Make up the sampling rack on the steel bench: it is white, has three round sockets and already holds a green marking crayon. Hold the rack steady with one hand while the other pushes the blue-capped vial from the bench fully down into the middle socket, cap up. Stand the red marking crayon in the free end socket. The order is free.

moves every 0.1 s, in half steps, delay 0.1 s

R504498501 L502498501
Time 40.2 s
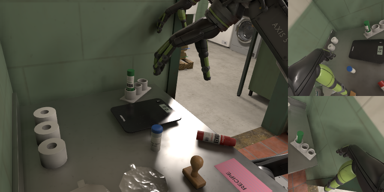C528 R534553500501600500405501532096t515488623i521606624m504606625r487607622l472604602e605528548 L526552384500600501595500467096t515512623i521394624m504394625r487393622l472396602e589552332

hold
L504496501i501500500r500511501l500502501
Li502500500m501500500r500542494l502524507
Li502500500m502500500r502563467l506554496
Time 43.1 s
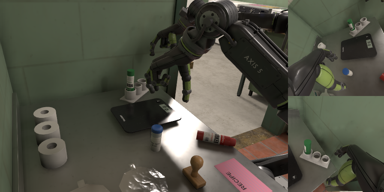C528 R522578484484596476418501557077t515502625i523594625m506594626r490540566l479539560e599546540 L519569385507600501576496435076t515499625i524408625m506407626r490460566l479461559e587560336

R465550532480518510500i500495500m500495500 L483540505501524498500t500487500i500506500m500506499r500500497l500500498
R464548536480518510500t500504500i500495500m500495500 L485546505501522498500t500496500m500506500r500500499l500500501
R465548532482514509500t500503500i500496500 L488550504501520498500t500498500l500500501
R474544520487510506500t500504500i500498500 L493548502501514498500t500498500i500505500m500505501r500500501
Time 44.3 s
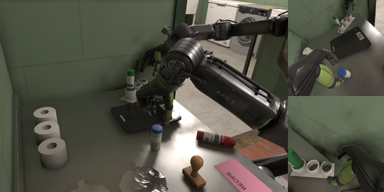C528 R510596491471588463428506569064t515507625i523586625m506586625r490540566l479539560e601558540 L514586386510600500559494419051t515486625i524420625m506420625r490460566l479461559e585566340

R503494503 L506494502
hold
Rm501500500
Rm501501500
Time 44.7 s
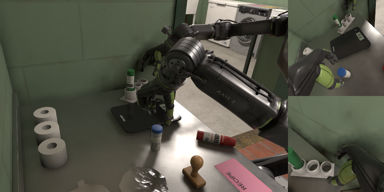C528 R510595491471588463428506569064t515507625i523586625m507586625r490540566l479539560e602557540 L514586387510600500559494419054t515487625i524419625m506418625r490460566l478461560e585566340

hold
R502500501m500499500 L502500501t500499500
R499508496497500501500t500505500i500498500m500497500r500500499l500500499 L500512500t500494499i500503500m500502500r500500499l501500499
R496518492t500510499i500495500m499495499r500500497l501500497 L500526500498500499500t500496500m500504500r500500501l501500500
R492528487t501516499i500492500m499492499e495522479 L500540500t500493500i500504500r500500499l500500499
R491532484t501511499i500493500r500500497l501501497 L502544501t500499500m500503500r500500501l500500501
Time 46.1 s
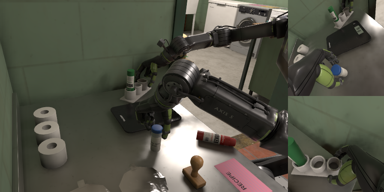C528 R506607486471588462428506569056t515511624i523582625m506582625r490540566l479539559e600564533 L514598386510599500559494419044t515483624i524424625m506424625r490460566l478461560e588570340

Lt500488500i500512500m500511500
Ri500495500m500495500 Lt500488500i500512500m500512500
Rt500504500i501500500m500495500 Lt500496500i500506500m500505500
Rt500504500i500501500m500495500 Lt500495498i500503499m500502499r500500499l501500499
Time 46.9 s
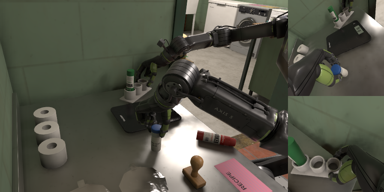C528 R506607486471588462428506569043t516518624i524578626m506575626r490540566l479539559e600564533 L514598386510599500559494419022t515472624i524436625m506433625r490460564l479461557e588570340

Rt502528492i499486497m500485495 Lt502474491r500500497
Ri499488498r500500497l501501497 Lr500500497l500500498
Rt503527493i499487498m499485496r500500497 Lr500500497l500500498
Rl501501498
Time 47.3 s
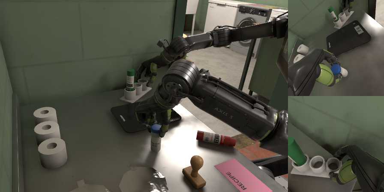C528 R506608486471588462428506569038t515521624i524575625m506574625r491540562l479540556e600564533 L514598386510599500559494419022t515472624i524436625m505434625r490460560l479461554e588570340

Rr499500497l500500498 Lt502475491r500499498l500499498
Rm500485495l500500498
Rr500501497l500500498 L501492503t502476492i498512496r499499498
L499472515500502500500
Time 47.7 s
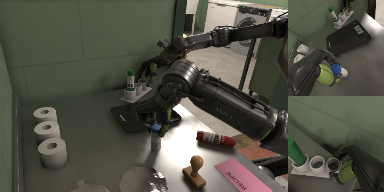C528 R506607486471588462428506569038t515521624i524574625m506573625r490540559l479540553e600564533 L514598386510599500559494419022t515471624i524436625m505434625r491459558l479460552e588570340

Rt503528492r500501498l500501498 L498454531503506499500t502477492r499499499l500499499
L492450559505510498500
L487460585508514494500
Ri498487497r499501499 L486472599508518494500m501512495r500498499
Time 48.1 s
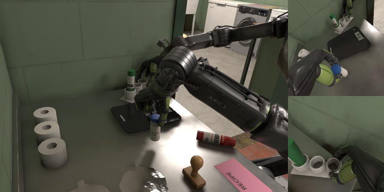C528 R506607486471588462428506569038t515521624i524574625m506573625r490541557l478541551e600564533 L512590395512599502554495416022t515472624i524436625m505434625r490458556l478459551e579570348

L489480602508518496500
L491484603506514496500
L492484601506512496500
L494482602506512496500t501478492
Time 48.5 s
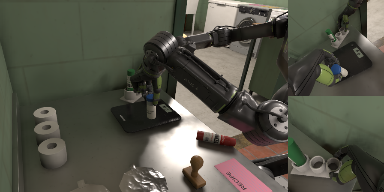C528 R506608486471588462428506569038t515521624i524574625m506573625r490542556l478541551e600564533 L510586417517599505543497410022t515472624i524436625m507434625r490457556l478459551e569570363

L496480601506510496500
L498478601503508497500i498511497m499512496
L498478601501508496500
L498476603501506498500t502477492m499512495
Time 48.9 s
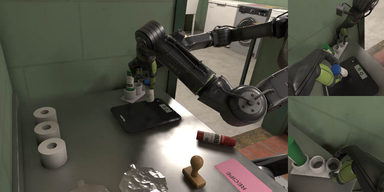C528 R506607486471588462428506569038t515521624i524574625m506573625r490542556l478541551e600564533 L509582439520598506536498407022t515472624i524436625m506433625r490457556l478459551e561568379

L494476600499504502500
L486476599498504506500
L479482596497504509500
L470498585495504515500
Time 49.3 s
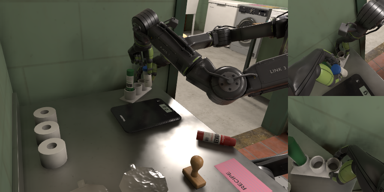C528 R506607486471588462428506569038t515521624i524574625m506573625r490542556l478541551e600564533 L506578461519598504533497405022t515472624i524436625m506433625r490457556l478459551e557561397

L465516568493504519500
L473530539495504515500t502478493
L486536516499502510500
L495524502501500504500
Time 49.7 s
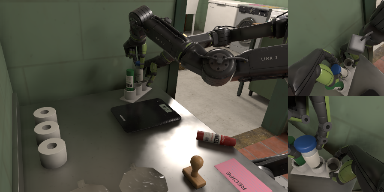C528 R506607486471588462428506569038t515521624i524574625m506573625r490542556l478541551e600564533 L500582473510600499530496405022t515472624i524436625m506434625r490457556l478459551e556558407

L501506498
hold
hold
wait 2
L503498499
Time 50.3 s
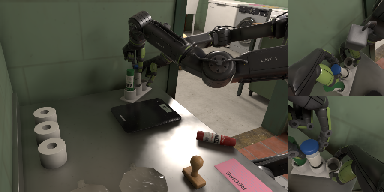C528 R506607486471588462428506569038t515521624i524574625m506573625r490542556l478541551e600564533 L499584473508600500530497405022t515472624i524436625m506434625r490457556l478459551e557559406

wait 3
Rt504528492r500501500 L502500501500504500500
L499502502500510500500
L499502502501512498500
L499502502501510498500
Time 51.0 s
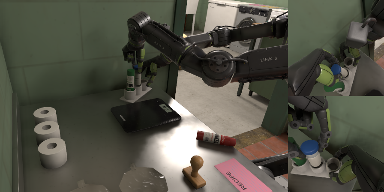C528 R506608486471588462428506569038t515521624i524574625m506573625r490543556l478541551e600564533 L498585473509600499526497403022t515472624i524436625m506434625r490457556l478459551e556557408

L499504502500506500500
L502506501
L503508499
L503510499
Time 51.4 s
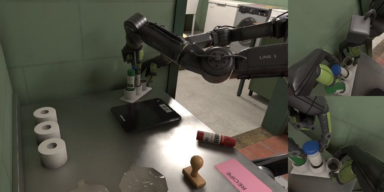C528 R506608486471588462428506569038t515521624i524574625m506573625r490543556l478541551e600564533 L498586474509600499522497402022t515472624i524436625m506434625r490457556l478459551e557557409

L503510499
L504508501
L504508501
L504508499
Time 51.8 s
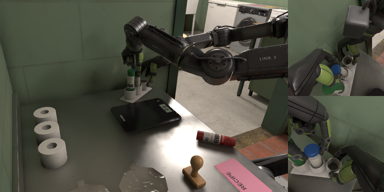C528 R506608486471588462428506569038t515521624i524574625m506573625r490543556l478541551e600564533 L498589474509600499522497403022t515472624i524436625m506434625r490457556l478459551e557558409

L503508499
L503508499
L504510501
L504510501
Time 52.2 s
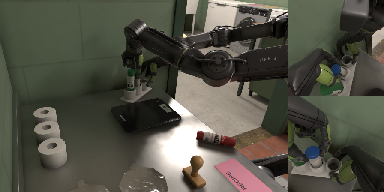C528 R506608486471588462428506569038t515521624i524574625m506573625r490543556l478541551e600564533 L498592474509600499522497403022t515472624i524436625m506434625r490457556l478459551e557560409

L502508501
L503508499
L503508499
L503508499
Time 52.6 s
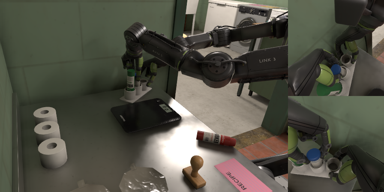C528 R506608486471588462428506569038t515521624i524574625m506573625r490543556l478541551e600564533 L498594474509600499522497403022t515472624i524436625m506434625r490457556l478459551e558561409

L504508501
L504510501
L504512499
L503518499
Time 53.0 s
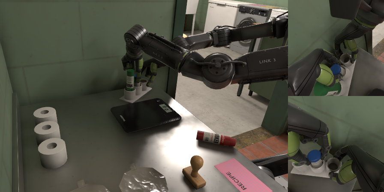C528 R506608486471588462428506569038t516521624i524574625m506573625r490543556l478541551e600564533 L498595474509600500522498403022t515472624i524436625m506434625r490457556l478459551e558561409

L503522497
R500498500 L502498501500500500500t503476492i498512496
L503498499
R502498501
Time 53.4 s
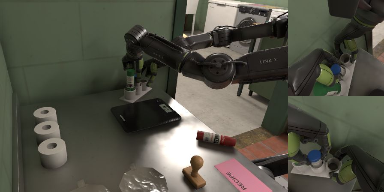C528 R506608486471588462428506569038t516521624i524574625m506573625r490543556l478541551e600564533 L498595474508600500522498402022t516472624i524436625m506434624r490457556l478459551e558561409

hold
hold
hold
L503502497498500499500
L503504497
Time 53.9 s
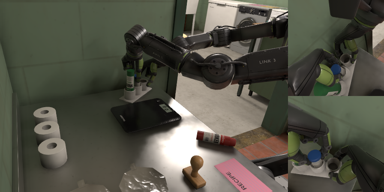C528 R506608486471588462428506569038t516521624i524574625m506573625r490543556l478541551e600564533 L498595474509600500522498402022t516472624i524436625m506434624r490457556l478459551e558561409

hold
hold
L502498501500500500500
hold
L503498499t501476492m500512495
